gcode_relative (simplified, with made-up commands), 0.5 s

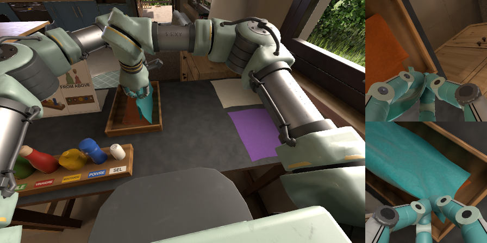R 548 82 157, 39 12 -91, -92 6 -38, 0, tips 0 -1 145, 6 6 149, -9 1 150. L 750 80 157, 54 -5 -84, 84 6 53, 0, tips 0 6 148, 9 -6 149, -6 -2 149. Base. Head -10 48. Camera 104 -13 470, 65 -12 -75, -17 -98 0

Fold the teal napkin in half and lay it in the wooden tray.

T1 G91 G1 X-18.0 Y-61.5 Z24.1 A-1.4 B3.5 C0.5 S9.9
T2 G91 G1 X-18.0 Y-62.0 Z23.6 A-1.2 B1.9 C-1.2 S7.8
